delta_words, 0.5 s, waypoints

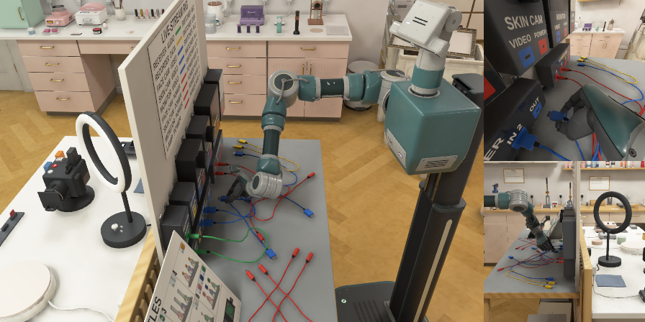R -72 919 1081, -61 79 7, 11 -1 99, 7, tips 16 31 124, 15 60 126, 7 46 62, -10 43 56, -22 41 51. Base. Camera 972, -2 58 81, 100 3 0

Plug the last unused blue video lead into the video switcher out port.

R left 28 up 1 away 4 tipaway 1 cw 2 close 7t501511497i502489496r500500500l501499501 B500500500
